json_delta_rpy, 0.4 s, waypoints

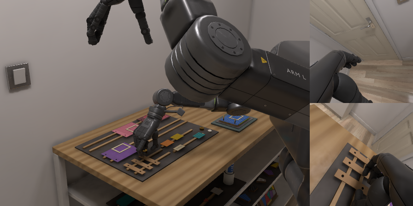R 453 -287 36, 0 0 -100, 58 82 0, 19, tips 17 23 106, 17 70 107, 6 43 74, -10 40 66, -21 39 60. L 468 82 530, 0 0 -100, -100 0 0, 96, tips 15 12 123, 21 -106 124, 4 -106 125, -13 -107 122, -28 -104 102. Base. Camera 331 787 646, 8 -93 -35, -100 -9 0

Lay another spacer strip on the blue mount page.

{"right": {"position": {"x": -4.3, "y": 5.8, "z": -14.5}, "thumb": {"thumb_x": -0.2, "thumb_y": -0.3, "thumb_z": -0.4}, "index": {"index_x": -0.8, "index_y": 0.5, "index_z": 0.5}, "middle": {"middle_x": 0.0, "middle_y": 0.0, "middle_z": 0.1}, "little": {"little_x": 0.0, "little_y": 0.1, "little_z": -0.1}}, "left": {"position": {"x": 0.2, "y": 0.1, "z": 0.0}, "rotation": {"roll": 0.0, "pitch": -0.1, "yaw": 0.0}}, "base": {"forward": 0.1, "left": 0.0, "turn_left": 0.0}}
